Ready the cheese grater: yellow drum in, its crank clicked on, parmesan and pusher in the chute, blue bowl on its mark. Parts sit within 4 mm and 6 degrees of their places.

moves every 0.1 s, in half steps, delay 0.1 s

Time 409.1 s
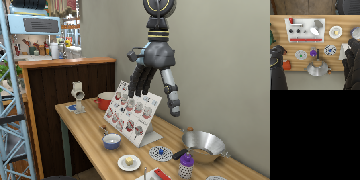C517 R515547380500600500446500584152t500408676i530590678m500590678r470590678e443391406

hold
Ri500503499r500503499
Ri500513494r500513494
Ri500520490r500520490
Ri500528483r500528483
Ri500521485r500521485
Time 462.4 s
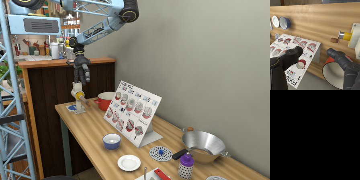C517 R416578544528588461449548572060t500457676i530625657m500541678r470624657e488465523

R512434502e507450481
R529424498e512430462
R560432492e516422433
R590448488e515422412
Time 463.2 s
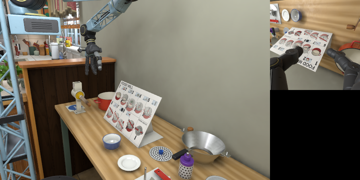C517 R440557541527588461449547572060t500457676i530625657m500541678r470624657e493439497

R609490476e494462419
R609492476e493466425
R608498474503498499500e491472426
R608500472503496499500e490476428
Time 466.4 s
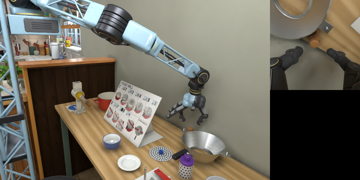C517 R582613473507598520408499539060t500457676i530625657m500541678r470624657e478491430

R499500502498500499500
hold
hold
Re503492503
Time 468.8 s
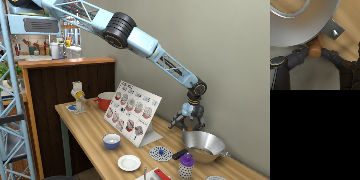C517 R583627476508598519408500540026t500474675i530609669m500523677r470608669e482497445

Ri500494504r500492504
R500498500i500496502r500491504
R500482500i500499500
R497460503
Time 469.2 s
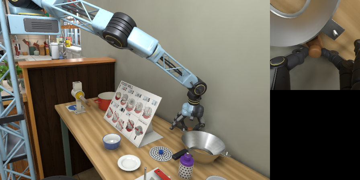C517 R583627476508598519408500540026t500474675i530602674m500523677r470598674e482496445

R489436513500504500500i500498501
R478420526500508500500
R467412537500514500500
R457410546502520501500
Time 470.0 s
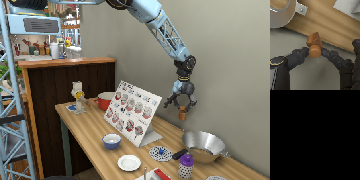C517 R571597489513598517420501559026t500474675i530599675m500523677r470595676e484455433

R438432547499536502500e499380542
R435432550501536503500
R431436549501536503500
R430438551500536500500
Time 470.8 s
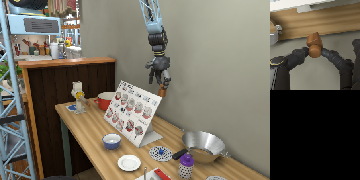C517 R541569509520598508463500593026t500474675i530599675m500523677r470595676e481403466

R429460542499532502500e466434598
R430464540499532502500e464442587
R428464539499530502500e461448577
R426466539499530502500e459454564
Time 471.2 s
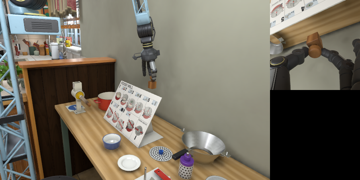C517 R526560518521598503486499599026t500474675i530599675m500523677r470595676e473386489

R423468540497532501500e457456565
R419470540497532501500e452458572
R414470543500534500500e446458578
R408472543500536500500e443462575
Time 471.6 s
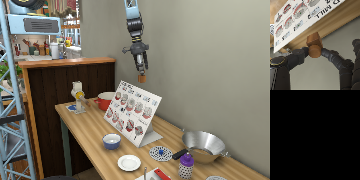C517 R509553526521598498510500600026t500474675i530599675m500523677r470595676e463376505

R403474543499538502500e441466568
R401476542499538502500e442470560
R399480544499538502500e444474554
R397484543499538502500e446478548
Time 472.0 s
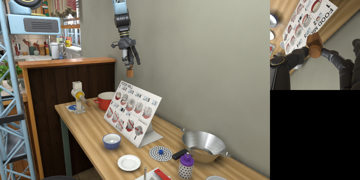C517 R489547536520598493536499593026t500474675i530599675m500523677r470595676e449368521

R397486541500538500500e449482545
R396490538500538500500e452484542
R397494537499538502500e453490540
R394498538499538502500e455494541
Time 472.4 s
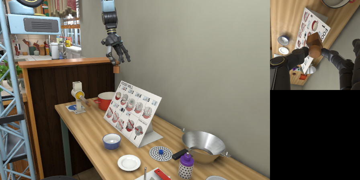C517 R467543545517598488562499579026t500474675i530599675m500523677r470595676e437363533

R395500536499538502500e458496540
R396502534499538502500e459498542
R396508532501538503500e458504544
R397512530502538501500e460508545
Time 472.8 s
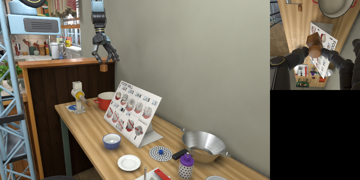C517 R444543552513598483582500558026t500474675i530599675m500523677r470595676e426362543

R398516528500538500500e461512548
R398520528499536502500e459516553
R399528527501534503500e455524558
R399534525501532503500
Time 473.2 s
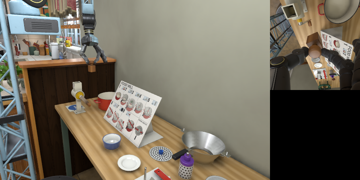C517 R421546558508598480595499532026t500474675i530599675m500523677r470595676e415364554

R405540520499526502500
R417544516499518502500
R436548511502512501500
R457548507502508501500
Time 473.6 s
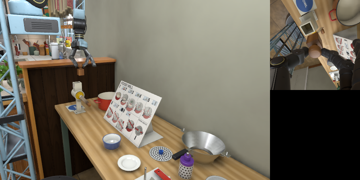C517 R401555563503598479599500513026t500474675i530599675m500523677r470595676e404372569

R475542504
R491534501
R498520499
hold
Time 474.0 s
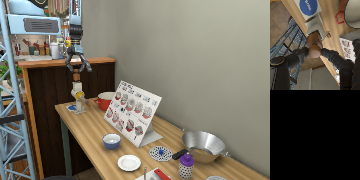C517 R395564564502598479600500509026t500474675i530599675m500523677r470595676e395381579

hold
hold
hold
R501504498500498500500
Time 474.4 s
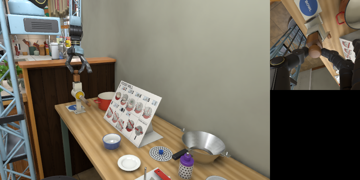C517 R394565564502598479600500509026t500474675i530599675m500523677r470595676e395382580

R501508496501498498500
R501510496501498498500
R501510498501498498500
R501510498
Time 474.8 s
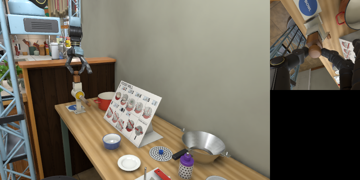C517 R395567564503598480599499511026t500474675i530599675m500523677r470595676e392383582

R501512498
R501512498
R500510500
R500510500
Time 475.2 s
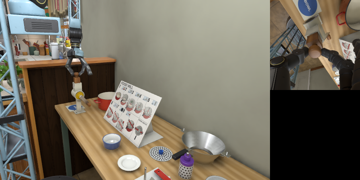C517 R395570564503598480599499511026t500474675i530599675m500523677r470595676e390387585

R499510497
R499510497
R500510500
R500512500
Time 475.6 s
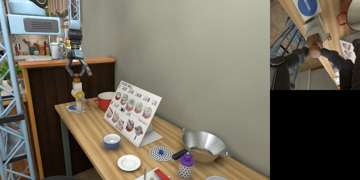C517 R395572563503598480599499511026t500474675i530599675m500523677r470595676e388389586

R500512500
R501510498
R499510497
R498510499
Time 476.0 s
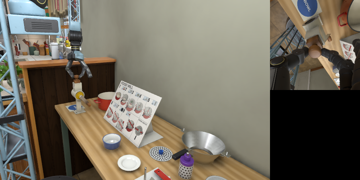C517 R395575563503598480599499511026t500474675i530599675m500523677r470595676e387391588

R500510500
R500506500
hold
hold
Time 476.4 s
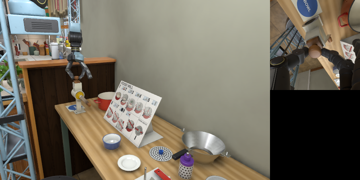C517 R394576563504598480599499511026t500474675i530599675m500523677r470595676e386394590

Rt500518494i500499500m500474490
R500498500t500506498m500491497
Rt500499500i500501500m500500501
Ri500501500m500501500
Rt500499500
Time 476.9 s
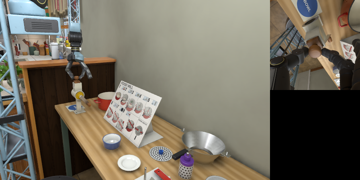C517 R394576563504598480599499511029t500473675i530599675m500525678r470595676e386393590

Rt500499500m500500499
Rt500497500i500501499m500502499r500502499
Rt500496500m500503500
Ri500503498m500503500r500504498
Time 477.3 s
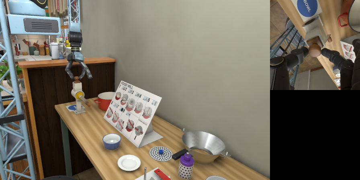C517 R394576563504598480599499511032t500471675i530599675m500526677r470596675e386393590

Ri500513492r500515492
R500496500t500501500i500516490r500519489
R499476502i500516489r500516490
R500454504t500501500i500513490r500512492
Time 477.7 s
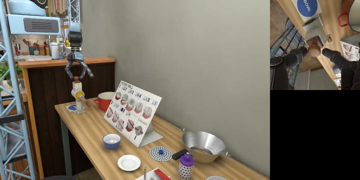C517 R394575563504598480599499511037t500469675i530613666m500529678r470611667e386393590

R512432507500496500500i500509493r500509493
R530424507500492500500r500507494
R563438498499484502500i500503498r500505496
R591462485500474504500
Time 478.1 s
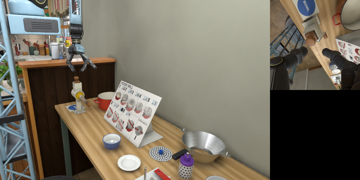C517 R401560565505598480598499518036t500469675i530624657m500529678r470624658e397376575

R601484469500468504500
R596500459502464505500i500501499
R590510448502462505500
R585518442503462503500
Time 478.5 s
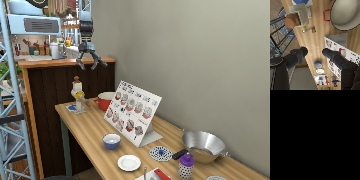C517 R422559556505598483590502543036t500469675i530623658m500529678r470625657e412375568

R582524434503462503500
R577526430501462503500
R572528426501462503500
R569532423503462503500
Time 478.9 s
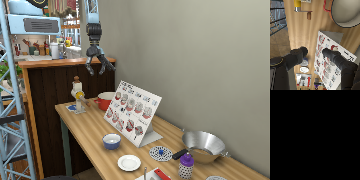C517 R437564543506599487576504564036t500469675i530623658m500529678r470625657e412382575

R566534420504462501500
R560536418502462501500e512616560
R554538418502464501500e532620546
R548542415501464503500e551620529
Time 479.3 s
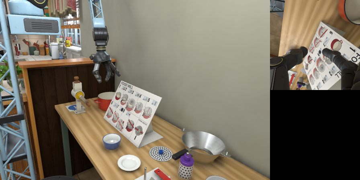C517 R450571526506599491555504584036t500469675i530623658m500529678r470625657e413403588

R548546411501462503500e562624517
R544548410503462503500e571626503
R538550409503462503500e576624490
R534552408503462503500e576626479
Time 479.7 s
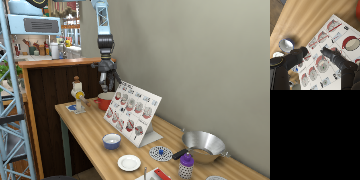C517 R460581507505600494529504596036t500469675i530623658m500529678r470625657e427430591

R529556409503462503500e573626469
R526558412503462503500
R519562413501462503500e558620458
R514564416501462503500e547624453
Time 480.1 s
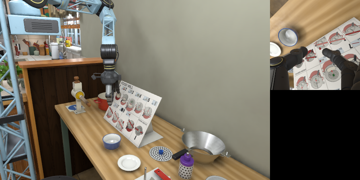C517 R466594488503600498500502600036t500469675i530623658m500529678r470625657e443456584

R508568422503466503500e542616449
R505572427503470503500e534610449
R501570441501478503500e523592455
R497564456500486500500
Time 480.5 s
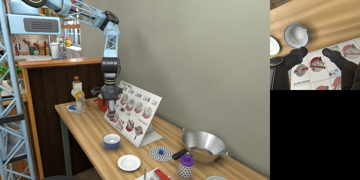C517 R468609471500600500475500597036t500469675i530623658m500529678r470625657e453482573

R496554475501492498500
R498544489
R499526497498500499500
hold
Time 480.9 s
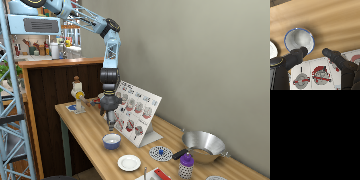C517 R467620467500600501470499595036t500469675i530623658m500529678r470625657e455494567

R499500502
hold
hold
R501516498t500504500m500496500
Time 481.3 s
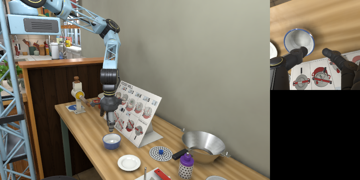C517 R467620467500600500471500596036t500469675i530623658m500529678r470625657e455495567

R501534496e498526489
R501546496t500504500m500496500e496532488
R501550498t500504500m500496500e496532488
R500544500t500504500m500496500e496530488
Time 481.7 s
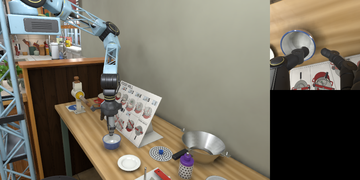C517 R468628466500600500471500596028t500473675i530623658m500525678r470625657e455499565

R500532500t500504500m500496500e496520492
R500516500t500504500m500496500e498512495
Rt500504500m500496500
R498500499t500504500m500496500
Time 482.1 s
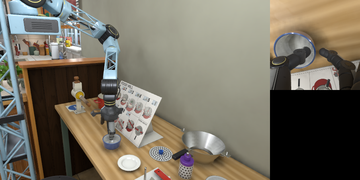C517 R468634466500600500470500596019t500478675i530623658m500520678r470625657e454503563

Rt500504500m500496500
Rt500504500m500496500
R500500500t500504500m500496500
Rt500504500m500496500
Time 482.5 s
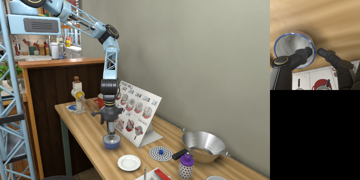C517 R468634466500600500471500596010t500482675i530623658m500515678r470625657e454504563

Rt500504500m500496500
Rt500504500m500496500
Rt500499500m500496500
Rm500499500
Rt500508497i500500499m500488495r500499501
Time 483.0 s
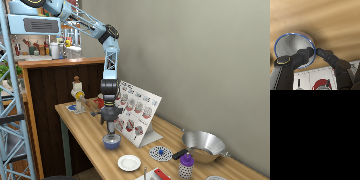C517 R468634466500600500471500596003t500485676i530623658m500511678r470625657e454504563

Rt500519491i500497503m500474485r500495504
Rt500528485i500494505m500461474r500491507
Rt500526486i500492506m500462475r500492506
Ri500492506r500492506
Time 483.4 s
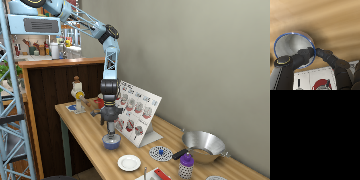C517 R468634466500600500470500596000t500488674i530618663m500508677r470618662e454504563

R500498500i500492506r500492505
R500484500i500492505r500492505
R499464502r500492505
R497442514i500497502r500492505
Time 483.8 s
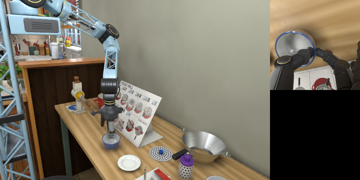C517 R468632466500600500471500596000t500488674i530607670m500508676r470609669e454503564

R491426529i500495503r500492505e489446536
R487416546r500491504e475434550
R484414560i500498501r500493503e465422560
R483416568500496500500i500499500r500495502e458416563
